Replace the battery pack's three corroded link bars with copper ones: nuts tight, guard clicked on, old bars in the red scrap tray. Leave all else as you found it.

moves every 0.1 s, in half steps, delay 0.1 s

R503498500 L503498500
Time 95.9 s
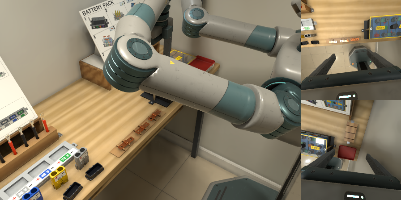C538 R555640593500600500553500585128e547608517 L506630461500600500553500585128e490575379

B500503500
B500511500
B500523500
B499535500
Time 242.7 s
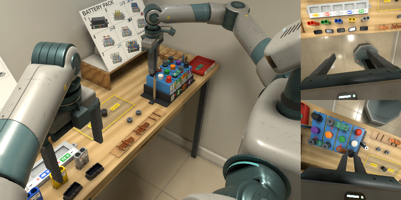C538 R502669520501600500447500415023e588604523 L457630358500600500553500585128e452584276

R501498499503644500500
R503498497501644499500
R503498497500644500500
R503498497500644500500
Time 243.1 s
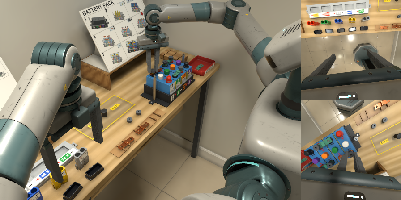C538 R502669520500600500402500482023e588602523 L457630358500600500553500585128e452584276

R503498497500644500500e494488497
R501498499500644500500
R501498499500644500500
R501498499499636499500
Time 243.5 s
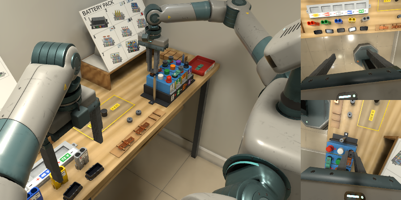C538 R502669520500600500420500561023e588601523 L457630358500600500553500585128e452584276

R501498499499598499500
R501498499500554500500
hold
hold
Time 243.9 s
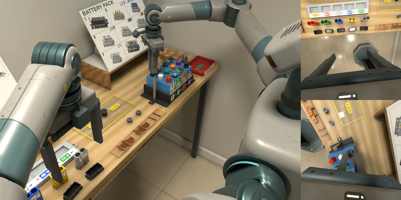C538 R502669520500600500462500592023e588600523 L457630358500600500553500585128e452584276

hold
hold
R501498499500496500510
R501496499500484500509
R501496499500446500500e493500499
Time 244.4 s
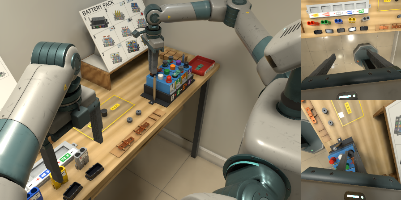C538 R502669520500600500462500592032e588600523 L457630358500600500553500585128e452584276

R503498497500404500500
R503498497500374500500
R501498499500362500500
R501498499500358500500e492508500
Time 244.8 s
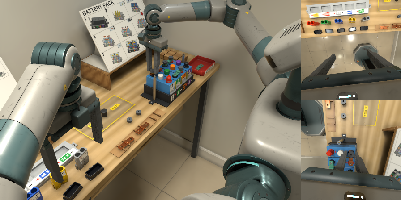C538 R503669520500600500420500560032e588600523 L457630357500600500553500585128e452584276

R501498499500358500500
R501498499499358501500
R501498499499358501500
R503498500499356501500e496512501
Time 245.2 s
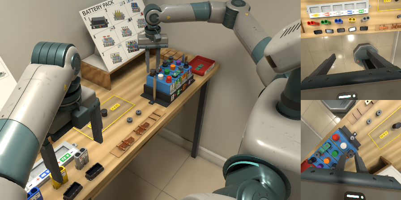C538 R502669520500600500402500482032e588602523 L457630358500600500553500585128e452584276

R501498499500356500500
R501498499501356501500
R501498499500358500500e494508500
R501498499499358501500
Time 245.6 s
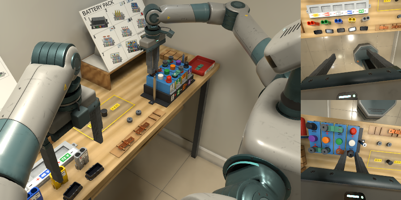C538 R502669520500600500447500415032e588604523 L457630358500600500553500585128e452584276

R501498499499358501500
R501498499499358501500e497506500
R503498500500358500500
R501496499500356500500
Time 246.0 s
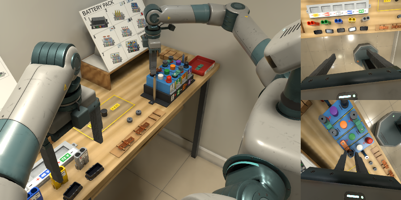C538 R502669520500600500526500403032e588605524 L457630358500600500553500585128e452584276

R501498499500356500500
R501498499499356501500
R503500500500358500500e494504500
R503498500500358500500
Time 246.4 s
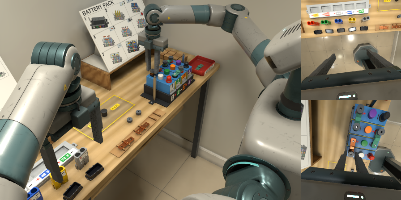C538 R502669520500600500589500454032e588607524 L457630358500600500553500585128e452584276

R501498499500358500500
R501498499500358500500
R501498499500364500500
R501498499500398500500
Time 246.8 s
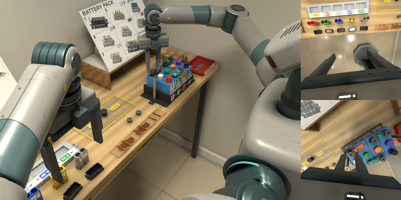C538 R502669520500600500594500534032e588608524 L457630357500600500553500585128e452584276

R501498499500440500469
R501498499500478500500
R501498499500506500500
R501498499500552500500e496494499
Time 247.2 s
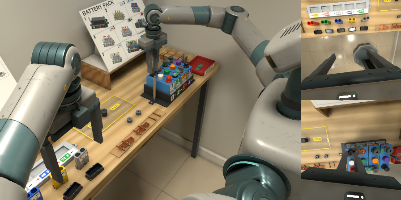C538 R502669520500600500577500564024e588609524 L457630358500600500553500585128e452584276

R501498499500596500500
R501498499500628500500
R501498499500640500500e494488497
R501498499500642500500
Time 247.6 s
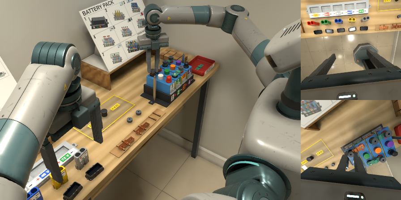C538 R502669520500600500599500517024e588608524 L457630358500600500553500585128e452584276

R501498499500644500500
R501498499500644500500
R501498499501644499500
R501498499501644499500
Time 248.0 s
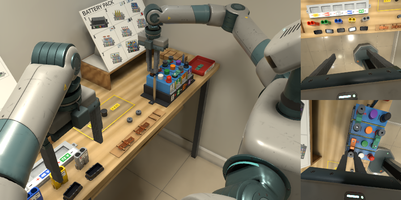C538 R502669520500600500579500438024e588606524 L457630358500600500553500585128e452584276

R501498499501644499500e494490497
R501498499500644500500
R503498497500644500500
R503498497500644500500
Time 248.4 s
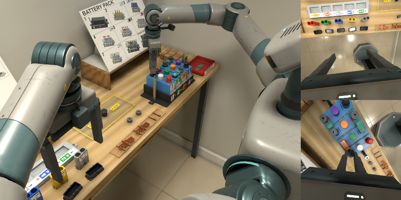C538 R502669520500600500507500400024e588605524 L457630358500600500553500585128e452584276

R503498497500644500500e494488497
R503498497500644500500
R503498497500644500500
R503498497500644500500
